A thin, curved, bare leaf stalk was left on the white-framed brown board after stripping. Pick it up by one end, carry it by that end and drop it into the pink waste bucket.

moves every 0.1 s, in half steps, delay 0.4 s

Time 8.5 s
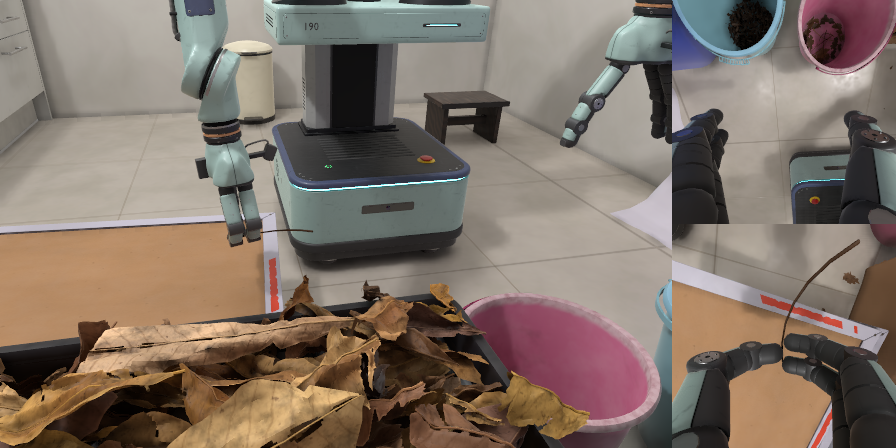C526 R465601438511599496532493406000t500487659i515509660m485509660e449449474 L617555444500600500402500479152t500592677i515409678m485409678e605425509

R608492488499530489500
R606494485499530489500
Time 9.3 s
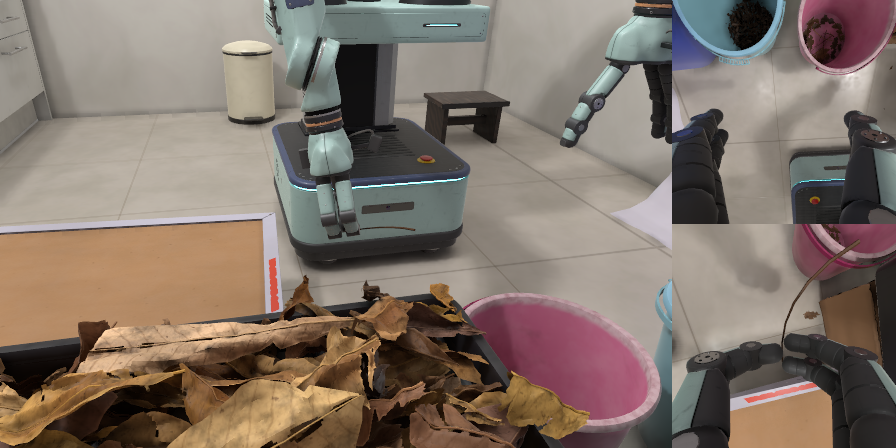C526 R511597433522596485486488402000t500487659i515509660m485509660e478448473 L617555444500600500402500479152t500592677i515409678m485409678e605425509

R602512465497530489500 L500500500
R601514463497530489500
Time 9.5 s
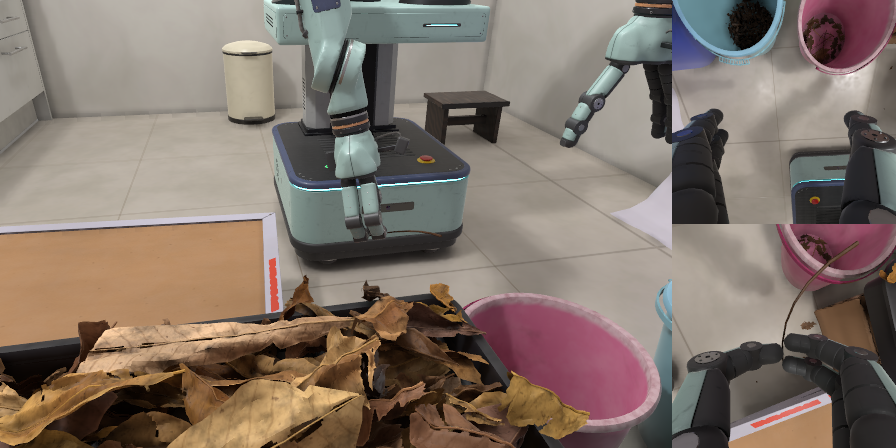C526 R522597431523596482475488404000t500488659i515509660m485509661e486450473 L617555444500600500402500479152t500592677i515409678m485409678e605425509

R598518458496530491500
R593522452496530491500
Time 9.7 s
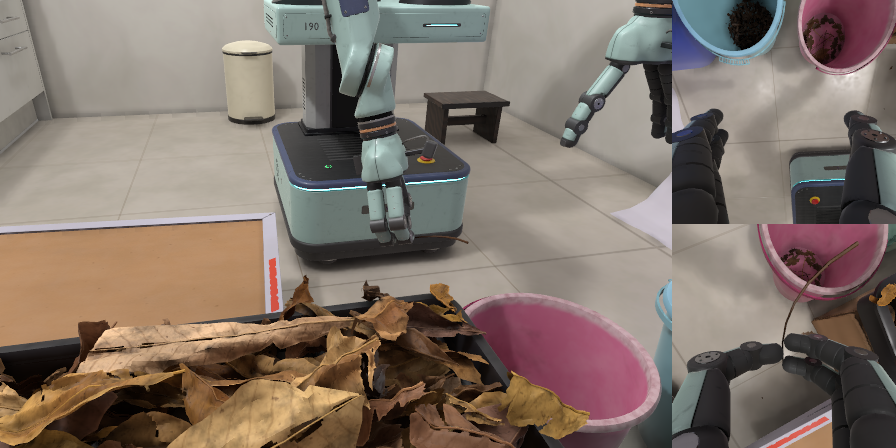C526 R533598428525594478464488408000t500488659i515509660m485509661e494453474 L617555444500600500402500479152t500592677i515409678m485409678e605425509

R590526449495530490500
R578528446495530490500
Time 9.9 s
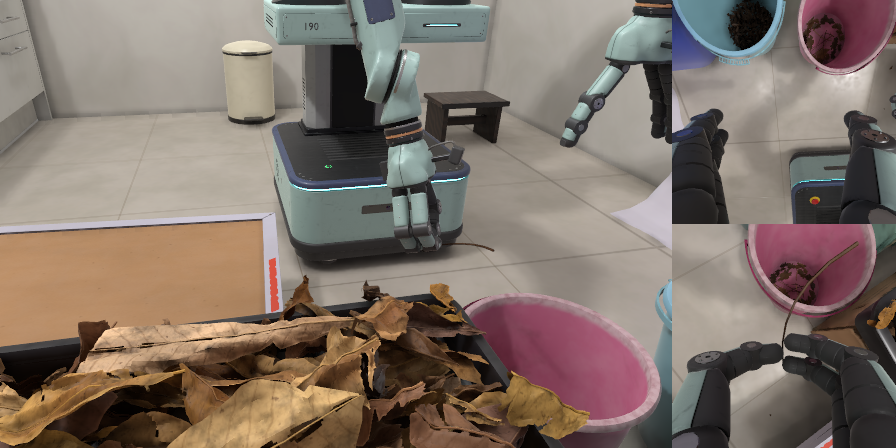C526 R545599424526593475453489412000t500488659i515509660m485509661e503458476 L617555444500600500402500479152t500592677i515409678m485409678e605425509

R567528449496528491500
R553526453496524491500
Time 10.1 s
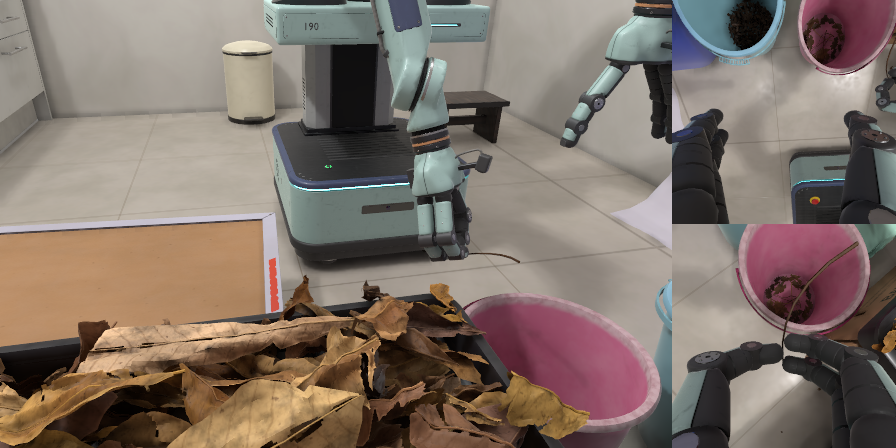C526 R555601419526592471443490418000t500488659i515509660m485509661e513464480 L617555444500600500402500479152t500592677i515409678m485409678e605425509

R539522459496522493500
R526518468496520493500
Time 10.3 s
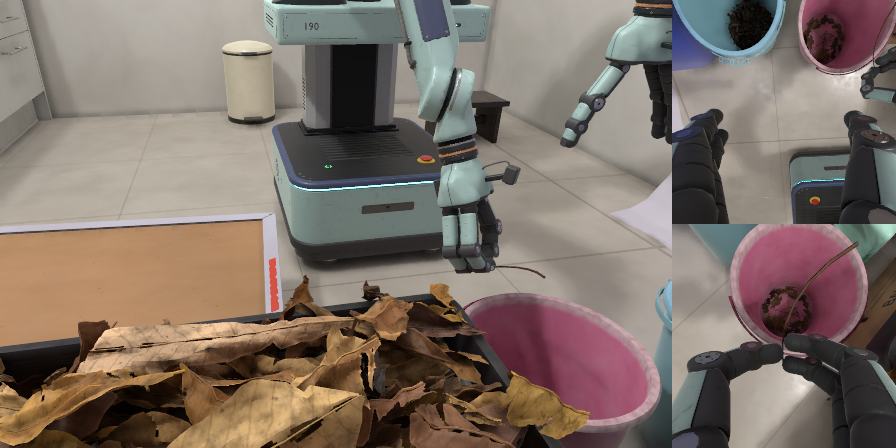C526 R564604414526591467434492425000t500488659i515509660m485509661e522473484 L617555444500600500402500479152t500592677i515409678m485409678e605425509

R516512480497514495500
hold
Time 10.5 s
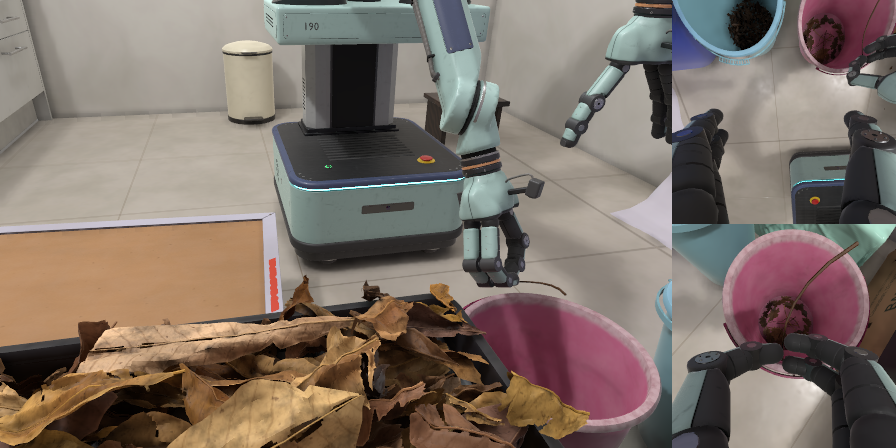C526 R571607408526590464427494432000t500488659i515509660m485509661e527482489 L617555444500600500402500479152t500592677i515409678m485409678e605425509

hold
R499500498498500499500
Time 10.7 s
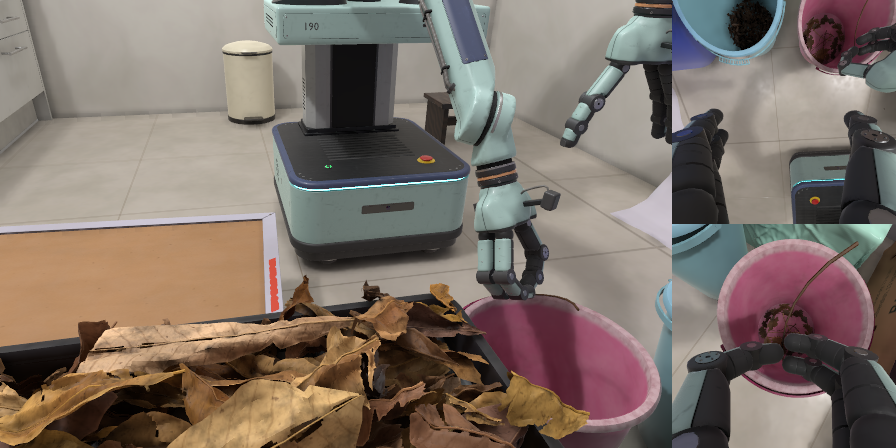C526 R575609404525589461422495438000t500488659i515509660m485509661e529490491 L617555444500600500402500479152t500592677i515409678m485409678e605425509

R498500499
hold
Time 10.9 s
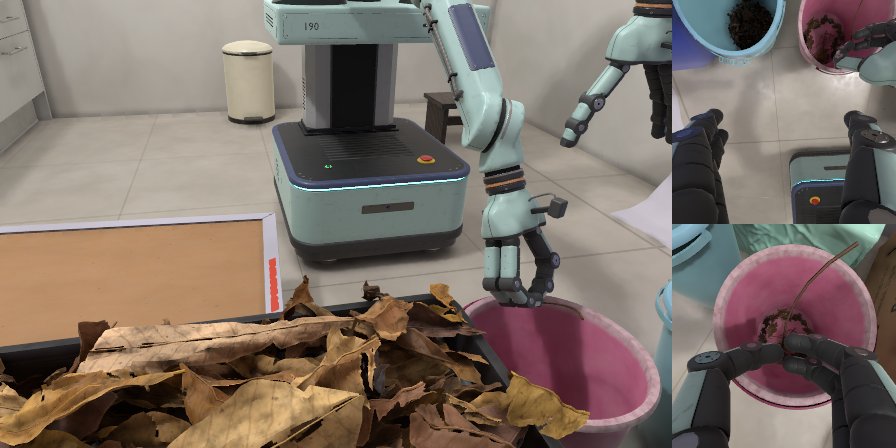C526 R577610403525588460419496442000t500488659i515509660m485509661e529493492 L617555444500600500402500479152t500592677i515409678m485409678e605425509

hold
R500498500t500502499i500499500m500499499
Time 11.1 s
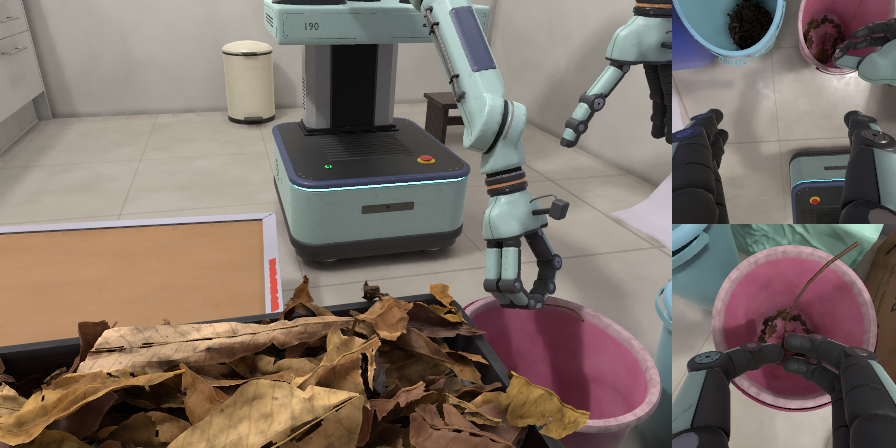C526 R577610403525588460419496442000t500488659i515509660m485509661e529493492 L617555444500600500402500479152t500592677i515409678m485409678e605425509

Rt500501500i500499500m500499500
R500494500t500499500i500501500m500501500
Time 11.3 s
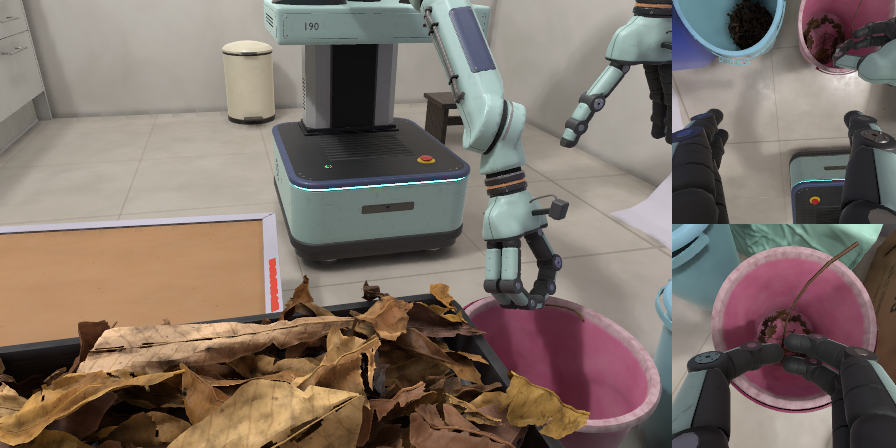C526 R577610402525588459419496442000t500488659i515509660m485509661e529492492 L617555444500600500402500479152t500592677i515409678m485409678e605425509

R498490499
R500480500t500498500i500502500m500502500
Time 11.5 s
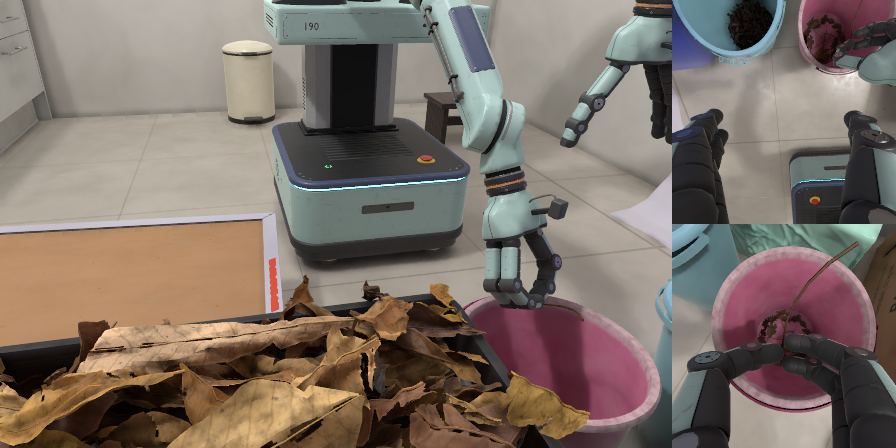C526 R577610402525588459419496442000t500488659i515509660m485509661e529492492 L617555444500600500402500479152t500592677i515409678m485409678e605425509

R500466500t500496500i500504500m500506500
R500444500t500493500i500508500m500508500
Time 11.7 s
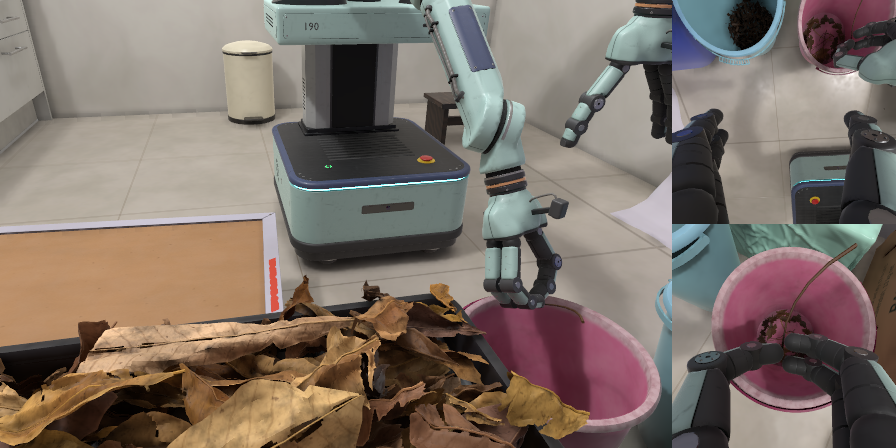C526 R577610402525588459419496442000t500488659i515510660m485509661e529492492 L617555444500600500402500479152t500592677i515409678m485409678e605425509

R500426500t500490500i500510500m500510500
R502416501t500489500i500512500m500511500
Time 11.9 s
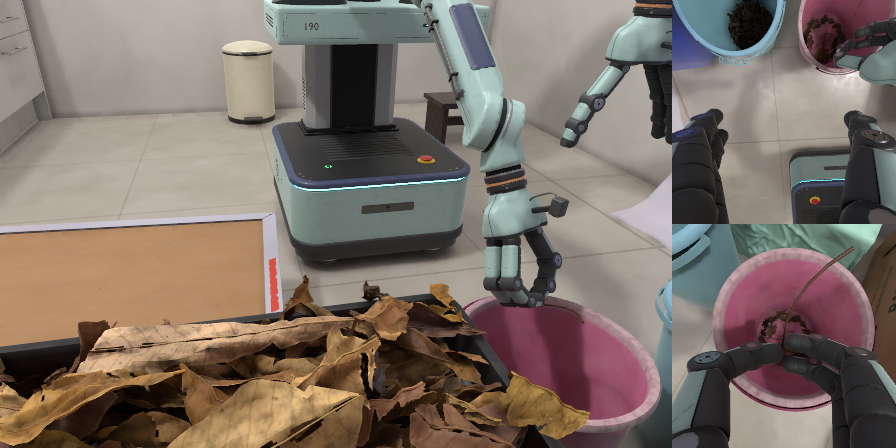C526 R576609402525588459419496442000t500487659i515510660m485510661e530489492 L617555444500600500402500479152t500592677i515409678m485409678e605425509

R498418499t500489500i500512500m500512499
R500432500t500489500i500512500m500512499
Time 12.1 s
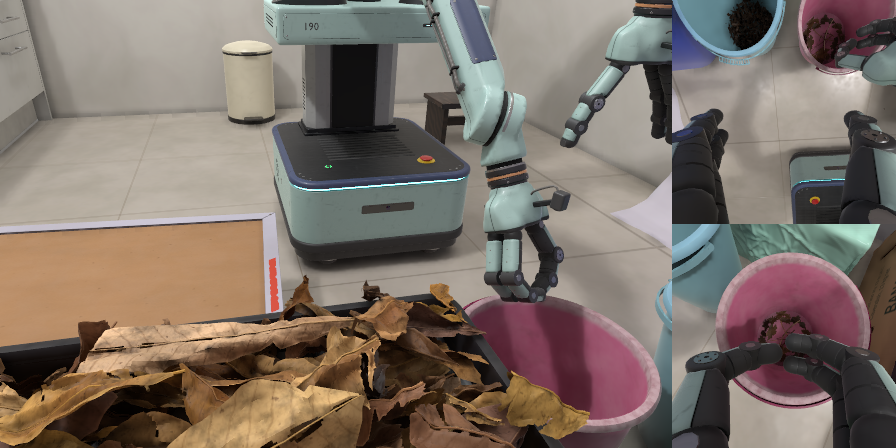C526 R576605402525588459419496442005t500485659i515512660m485513661e530483491 L617555444500600500402500479152t500592677i515409678m485409678e605425509

R500452500t500489502i500512501m500512501
R500476500t500488508i500512507m500512507
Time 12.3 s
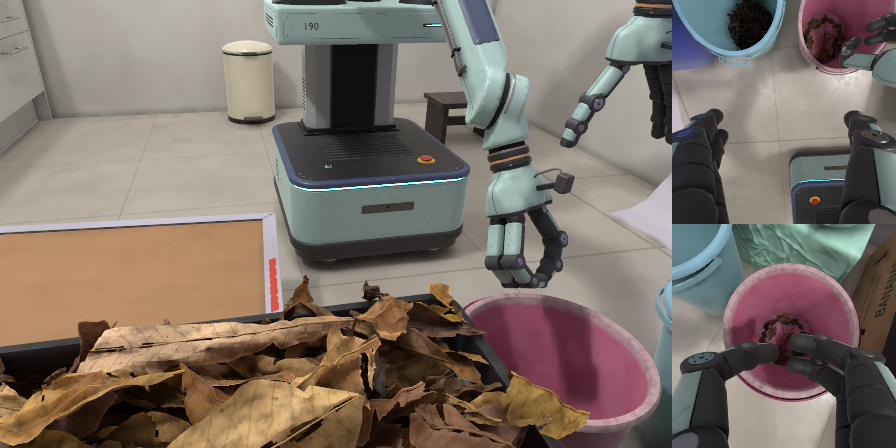C526 R577596402525588459419496442017t500479659i515518660m485518661e531473491 L617555444500600500402500479152t500592677i515409678m485409678e605425509

Rt500489512i500512512m500512512
Rt500491514i500507513m500507513
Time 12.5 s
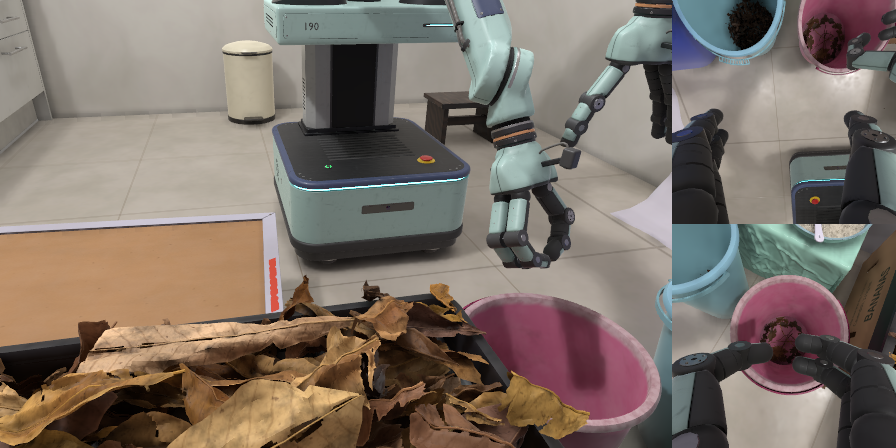C526 R577587402525588459419496442031t500472659i515526660m485525660e531466491 L617555444500600500402500479152t500592677i515409678m485409678e605425509

Rt500491510i500510511m500510511
Ri500508507m500508507
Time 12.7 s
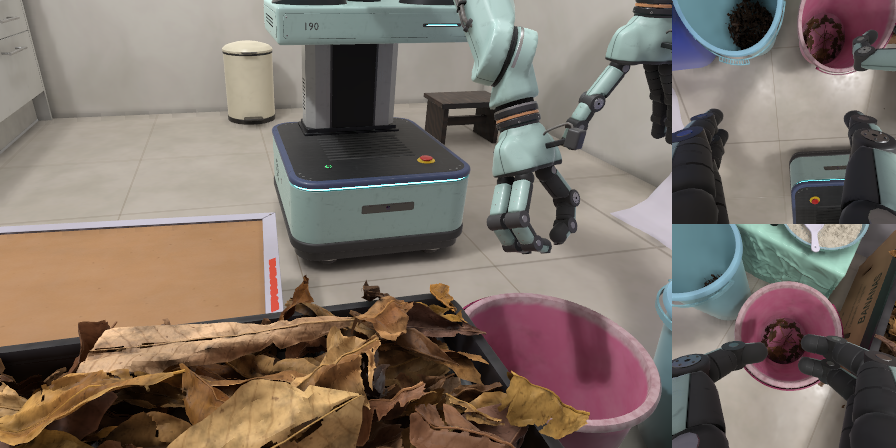C526 R577583402525588459419496442045t500465660i515533661m485532661e531463492 L617555444500600500402500479152t500592677i515409678m485409678e605425509

hold
Rm500503501
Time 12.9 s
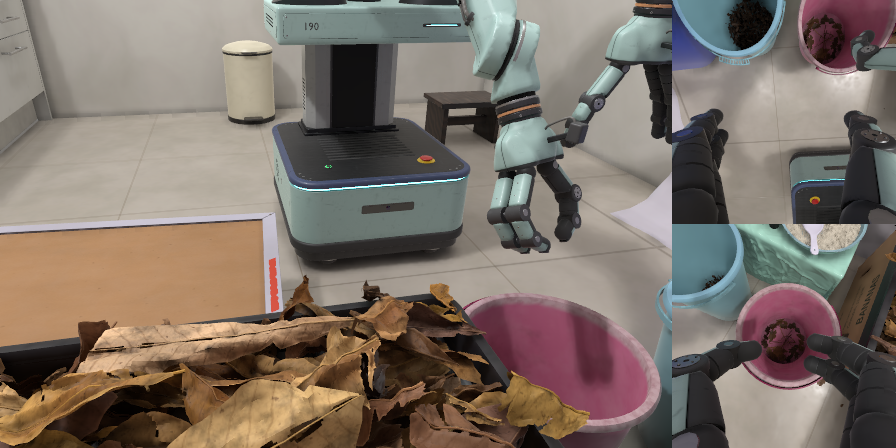C526 R577583402525588459419496442061t500458668i515541669m485541669e531463492 L617555444500600500402500479152t500592677i515409678m485409678e605425509

hold
Rt500498500
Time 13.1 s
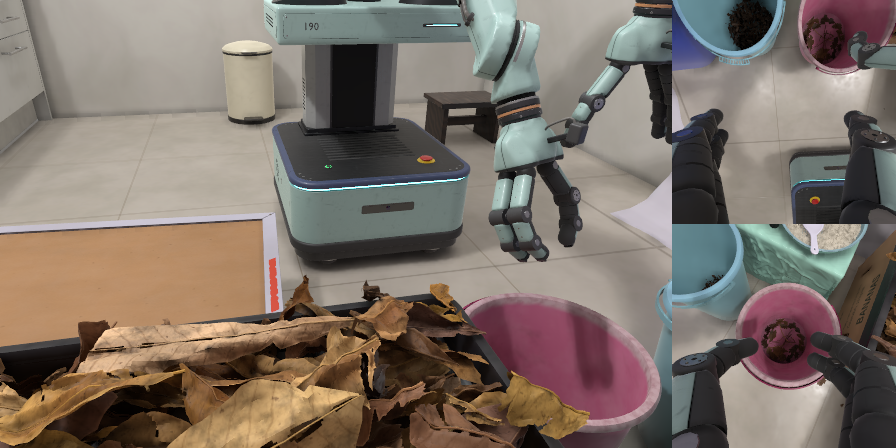C526 R577583402525588459419496442071t500452675i515546676m485546676e532463492 L617555444500600500402500479152t500592677i515409678m485409678e605425509

hold
hold
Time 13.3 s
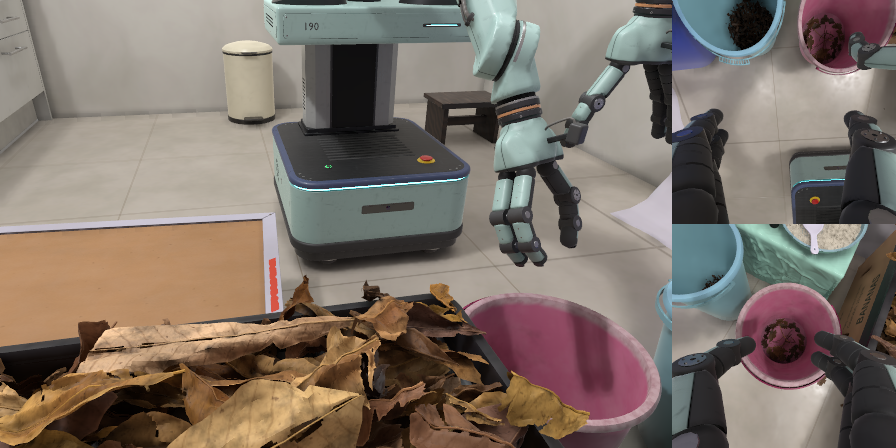C526 R577583402525588459419496442077t500450676i515550678m485550678e532463492 L617555444500600500402500479152t500592677i515409678m485409678e605425509

hold
hold
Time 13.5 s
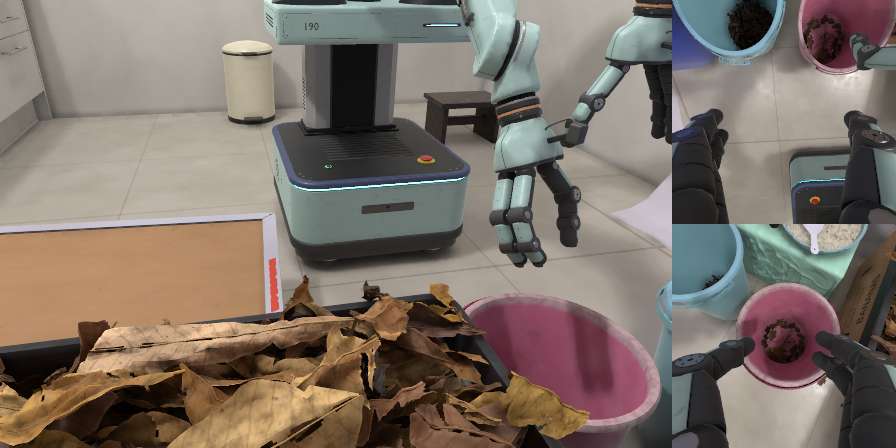C526 R577583402525588459419496442078t500450676i515550678m485550678e532463492 L617555444500600500402500479152t500592677i515409678m485409678e605425509

hold
hold
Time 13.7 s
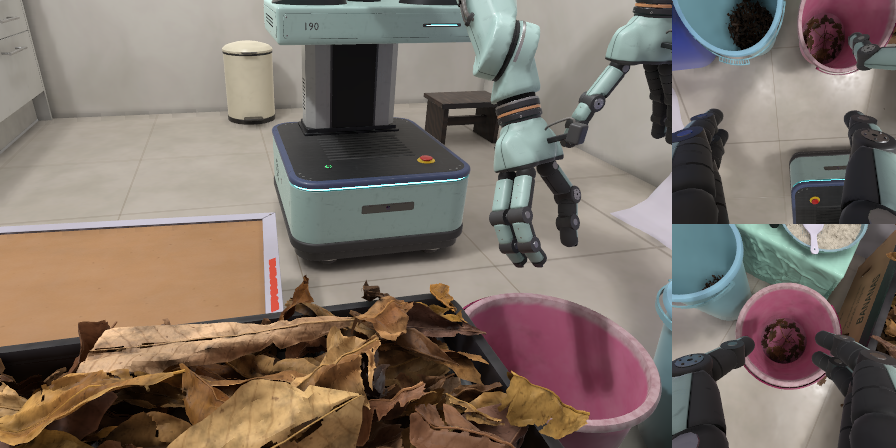C526 R577583402525588459419496442079t500449676i515550678m485550678e532463492 L617555444500600500402500479152t500592677i515409678m485409678e605425509

hold
hold
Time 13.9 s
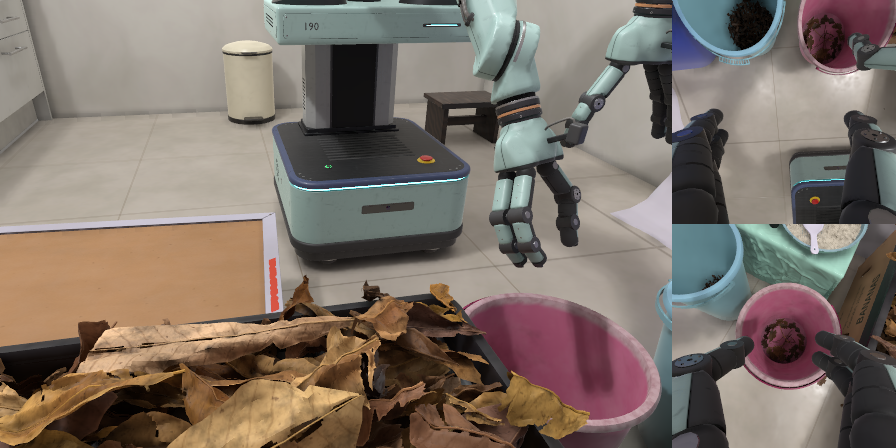C526 R577583402525588459419496442079t500449676i515550678m485550678e532463492 L617555444500600500402500479152t500592677i515409678m485409678e605425509

hold
hold
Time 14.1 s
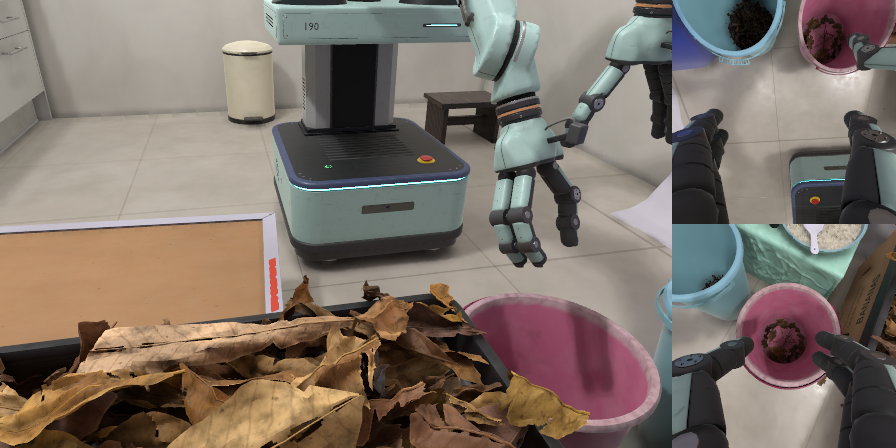C526 R577583402525588459419496442079t500448676i515550678m485550678e532463492 L617555444500600500402500479152t500592677i515409678m485409678e605425509

hold
hold
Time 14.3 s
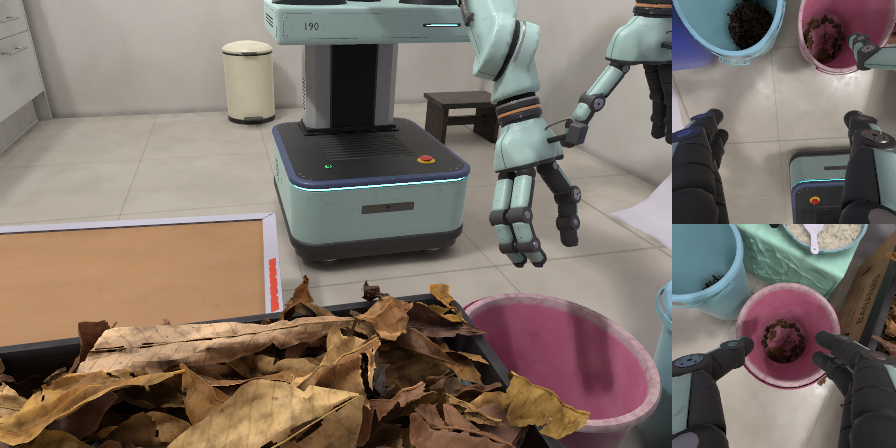C526 R577583402525588459419496442079t500448676i515550678m485550678e532463492 L617555444500600500402500479152t500592677i515409678m485409678e605425509

done
